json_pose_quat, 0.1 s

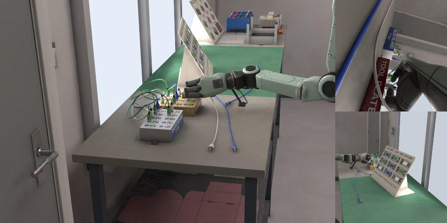R 642 -129 61, 89 -29 -34, 38 90 22, 9, tips 22 36 128, 23 76 130, 8 52 89, -14 49 79. Base. Camera 274 1637 673, 23 -91 -35, -97 -23 -4
{"arm": {"position": [0.642, -0.129, 0.061], "rotation": [0.572, 0.224, 0.789, -0.024], "gripper": 0.009, "thumb": [0.022, 0.036, 0.128], "index": [0.023, 0.076, 0.130], "middle": [0.008, 0.052, 0.089], "ring": [-0.014, 0.049, 0.079]}, "base": [0.000, 0.000, 0.000]}

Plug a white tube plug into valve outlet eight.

{"arm": {"position": [0.629, -0.125, 0.074], "thumb": [0.022, 0.037, 0.128], "index": [0.024, 0.076, 0.130], "ring": [-0.013, 0.049, 0.079]}}
